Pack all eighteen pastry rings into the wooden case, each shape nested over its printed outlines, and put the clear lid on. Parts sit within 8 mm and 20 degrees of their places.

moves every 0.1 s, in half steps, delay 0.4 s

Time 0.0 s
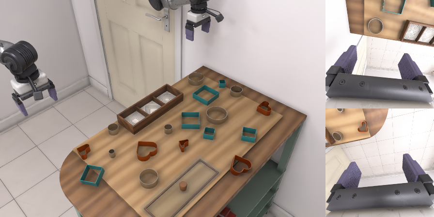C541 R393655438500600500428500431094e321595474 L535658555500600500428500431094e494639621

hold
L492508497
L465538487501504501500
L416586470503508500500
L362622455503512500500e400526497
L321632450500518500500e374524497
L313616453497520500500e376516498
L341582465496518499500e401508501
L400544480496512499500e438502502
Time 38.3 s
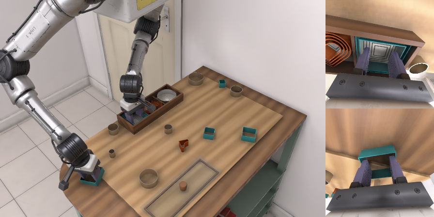C541 R428723417514598513405509529042e374623449 L463720489500600500428500430043e478651566

R511446526499490501500 L525460526500484500488
R522462546499482501500 L546476545500472500500
R529478561497474503500 L561490563500462500500
R537490578496468504500 L578498578500454500500
R541496588496464504500 L586500586500448500500e510482579
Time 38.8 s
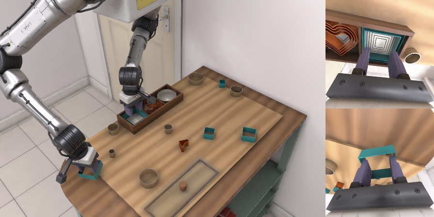C541 R428712417513598513404509528042e370616449 L463710489500600500430500429043e475650569

R542498590494462503500 L590500591501446499500e510480579
R544498588494464503500 L590502591501446499500e507476574
R542498587494464503500 L589502589500446500500e505472568
R542498587494462503500 L589504589500444500500e505470562
R542500587494462500500 L589504589501444499500e503472555
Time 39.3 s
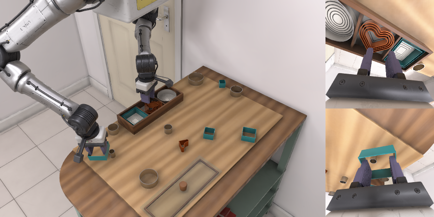C541 R436706434507599512400507504042e369616453 L480707506499600500458499409031e475646586

R544502588494462500500 L589504589501446499500e505474548
R542502590494464500500 L588504591500446500500e506476544
R544502588494464500500 L590506591500446500500e506478538
R542502587494462500500 L590508591501446499500e508482531
R542504584494462500500 L588508588501446499500e510486524
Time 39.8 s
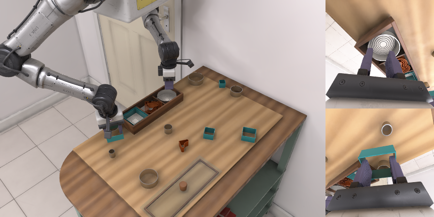C541 R447706457502600508405504470042e373624461 L504707529499600499507500400031e477639603

R536508574494468500500 L575510575500454500500e508492517
R529510558496476499500 L558510558499464499500e508498509
R518506536497484500500 L536508537500476500500
R510502521500492500500 L521504522501486499500
hold
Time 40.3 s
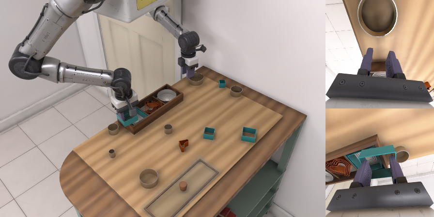C541 R458706479500600503420501440042e381633471 L527709552500600499553500415031e479634613

L501500501
R500500500500500500500 L499500499500500500500
L500500500
L500502500
R501506499500498500500 L500510497
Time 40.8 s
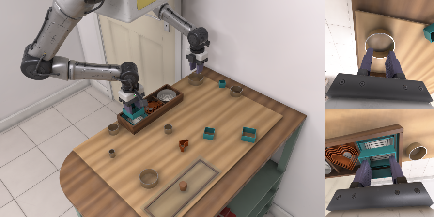C541 R463708489500600500428500430042e386637476 L536710562500600499569499428031e481634614

R501516499 L499520496
R501530499 L499532496
R500542500 L499540499
R500546500 L500542500
R500540500 L500536500
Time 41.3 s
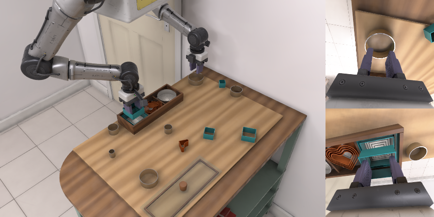C541 R463708489500600500429500430042e386637476 L536711562500600499569499428031e481634614

R500526500 L500524500
R500514500501500499490 L500512500500500500516
hold
hold
L500500500
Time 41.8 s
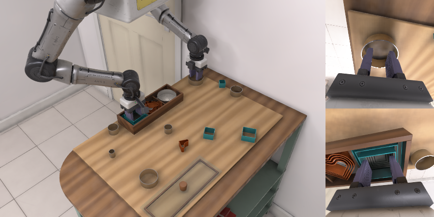C541 R463718488500600500429500429042e389639475 L536720561500600499569500428031e482637610

R499500501500500500495
hold
R500498500 L500498500
R500490500 L500490500
R500478500 L500478500
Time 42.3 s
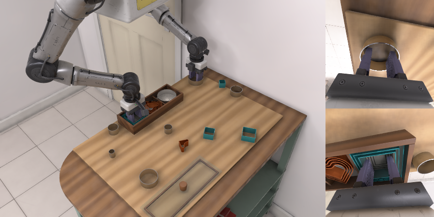C541 R463720488500600501429501429032e389640475 L536722561500600499569499428039e482638610

R500460500e489492494 L500460500e498488516
R503448497e487490493 L499446499500502500500
R514450489500498500500e497498491 L489440489500508500500
R530460479499496501531e511510489 L472446474501516501500
R552476461499492501500e534530481 L454464453501530501500
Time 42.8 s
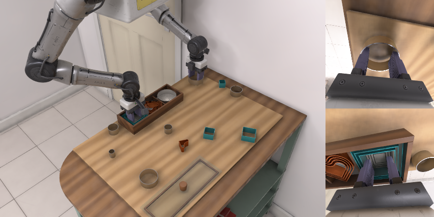C541 R463718489501600501429501430031e389639475 L536720561500600499569500428045e482637610

R573490446500490500500e556544471 L437480433500544500500
R590498432500488500500e574554462 L422492417500554500500
R599500424500488500500e587554455 L411498408500560500500
R605502421497486500500 L408502405500562500500
R605504421497486500500 L410504409499560501500
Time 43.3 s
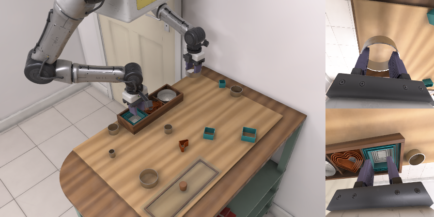C541 R469707484500600500431500427034e390640472 L530707556500600500560500420045e480633614

R605506421500486500500 L422504422499552501500
R602508424500488500500 L439506440499542501500
R587508435500490500500 L460508458500528500500
R569510450500492500500 L478506477500516500500
R544508468499494499500 L489504491
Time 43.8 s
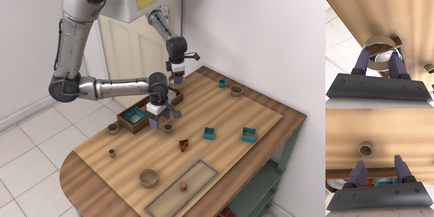C541 R494707465500600499440499420062e412654461 L508706533500600500512500401045e479638606

R524506482499496499500
R510504493
hold
hold
R499500501 L500500500
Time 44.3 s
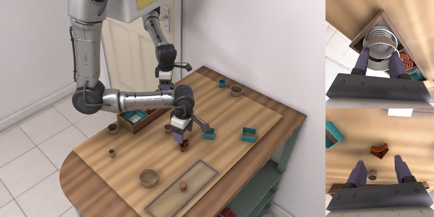C541 R513709450500600499447499415062e432658452 L499708524500600500489500401045e479642600

R499502501
R497508500 L499506499499500501500
R499518499501498501500 L499516499
R500528500 L500530500e514508497
R500534500 L501542499
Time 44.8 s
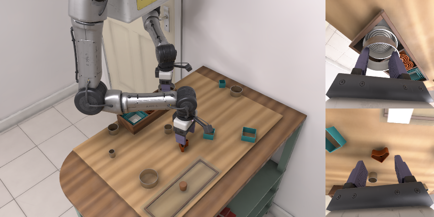C541 R515710449500600499448499415062e434658451 L499708524500600500489500401045e479642600

R499534501 L501546501
R499530501 L497542500
R500520500 L499528499
R503510500501500499484 L501514499499500501490
R500504500
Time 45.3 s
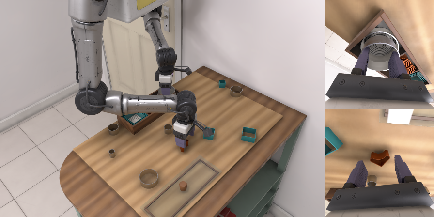C541 R515715449499600500449499414062e434658451 L499714523500600500489500401045e481643600

hold
hold
L500500500500500500496
hold
R500498500 L500498500
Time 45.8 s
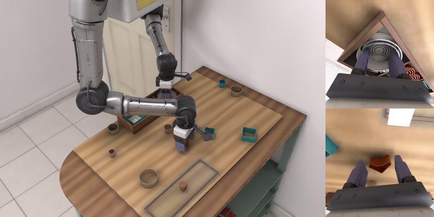C541 R515720449500600500449500414062e435658452 L498720523499600499489499401045e482645598

R500490500 L500490500
R500478500 L500478500
R500460500 L499460501
R500446500 L501446499
R501444499 L513450490
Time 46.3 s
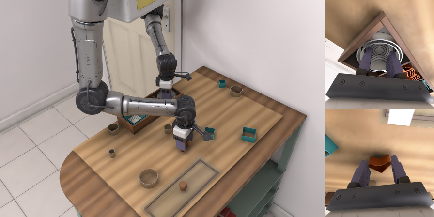C541 R515720449500600500449500414049e434658452 L498720523499600499489499401034e482645598

R501452499 L529462478501502499483
R501472499 L552478461501504499500e530530468
L572490447500506500500
L589498436500506500500
R499500501 L597498428500506500500
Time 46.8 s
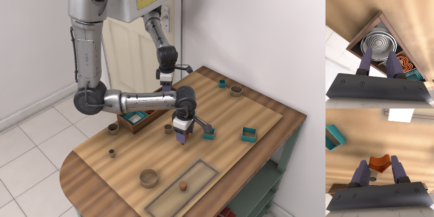C541 R515708449500600500449500414049e433658451 L500709522499600499489499401034e480643600

R491496511500502500500 L602498424499506499500
R481492529500504500500 L604500424499508499500
R468492556500506500500 L603500425500508500500e582532418
R455494577500510500500 L602500424500506500500e586524417
R446496594500514500500e448492556 L600502425500506500500
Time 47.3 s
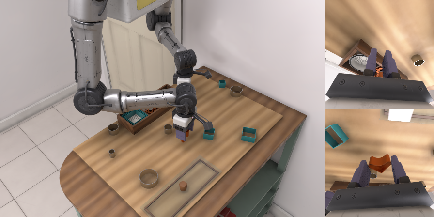C541 R515706449500600500449500414049e433658451 L520707507499600499484499401017e491653586

R439496604500514500500 L602504427501508499500
R436498606500514500500 L602504427501508499500
R436500609500516500500 L602502424499506499500
R436504609500516500500 L603504425499506499500
R436504606501514501500 L600506428499508499500
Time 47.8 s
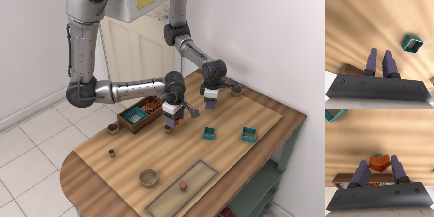C541 R504704467500600500441500419049e424657460 L547707487499600499477499403017e512660564

R445506590501512501500 L586508436
R458506569500508500500e468478536 L566508450500504500500
R472506546500506500500 L542506468
R484506527 L524502482499502499500
R493504513 L510502493
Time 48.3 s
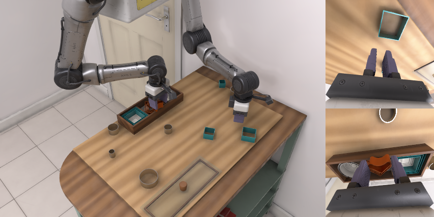C541 R489704492500600500432500427049e409651479 L571709470500600500471500404017e533657542

hold
hold
hold
hold
hold
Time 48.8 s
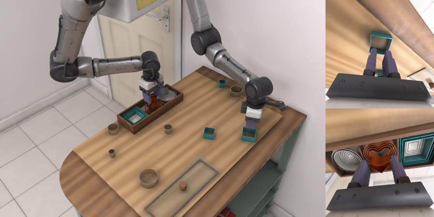C541 R483706504500600500429500430049e404647485 L581710462500600499469499405017e541653533

R500508500 L500510500
R500516500501500501500 L500522500501500501500
R501528501 L500534500
R500538500 L500540500
R500542500 L500542500
R497538500 L500538500
R500526500 L500524500
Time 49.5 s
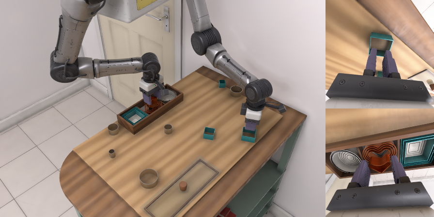C541 R483708504499600501429500430049e404648485 L581713462500600500469500405017e541653532

R500514500500500500507 L500512500500500500516
L500504500
hold
hold
hold
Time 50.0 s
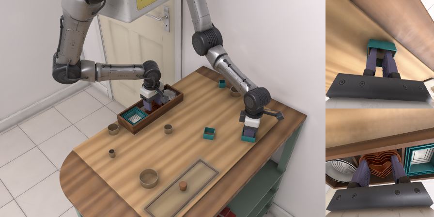C541 R483717504499600501429500430049e406649485 L581722462500600500469500405017e542652530

hold
R500498500
R500490500 L500490500
R500478500 L500478500
R500460500 L500460500
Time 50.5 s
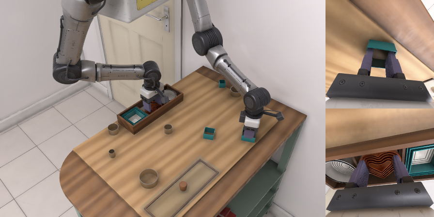C541 R483717504499600501429500430056e407649485 L581722462500600500469500405030e542652529

R500448497e489494500 L497446500
R499454484e490496490 L484440504500502500500
R498468463500502500462e490500479 L463446508500504500500
R498484435 L435466513500508500500
R497494411 L409486518501510501500e450520540
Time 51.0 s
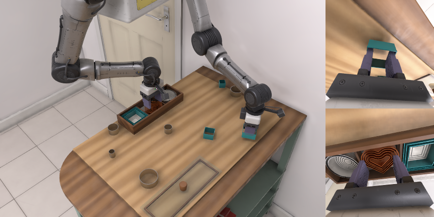C541 R483711504499600501429500430056e406648485 L581716462500600500469500405030e542653531

R496500387 L388496525501512501500e440520547
R496500373499500499500 L375498529500514500500
R497502367 L369500529500516500500
R495504371 L369500529501516501500
R496504370 L371498528501514501500
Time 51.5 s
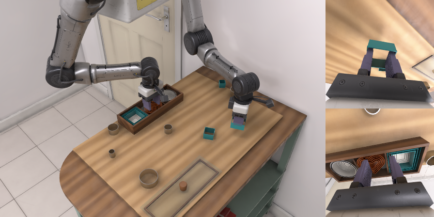C541 R482705489499600501428500431038e403648478 L566706465500600500464500407030e534656538

R498506368 L371498528500514500500
R495508368499500499500 L371500528500516500500
R496508370 L372502529500516500500e441496540
R495508368 L371502530500514500500e444494537
R496508373 L372502529500514500500
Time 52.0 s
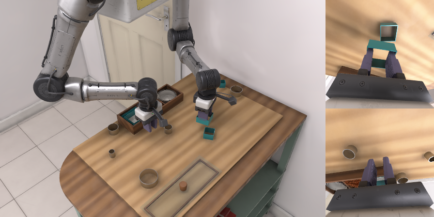C541 R481706455500600501428500431018e400647457 L533706473500600500452500412030e515660551

R498510391497502500500 L371502528501516501500
R497512414 L371502528501516501500
R498510446 L372504529500514500500
R498504469 L375506529500514500500
R499502487 L391506525500512500500e462486515
